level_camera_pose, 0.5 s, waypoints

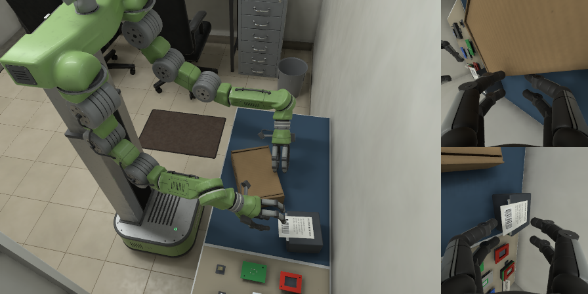R 131 962 454, 77 63 -6, 63 -78 -4, 56, tips 19 -36 146, 18 36 146, -18 36 147, -18 -36 147. L 186 1017 691, -4 71 -70, 29 68 67, 32, tips 19 24 146, 18 -24 147, -18 -24 147, -18 23 146. Base. Camera 1091, -4 79 62, 100 5 0
R533741363577563494563422496056t500500500i500500500m500500500r500500500 L546754423496571430529568567032t500500500i500500500m500500500r500500500 B500500500

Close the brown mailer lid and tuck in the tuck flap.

R534743363578563494563422496048t500505500i500495500m500495500r500505500 L546754423496571429529568567032t499501501i500499500
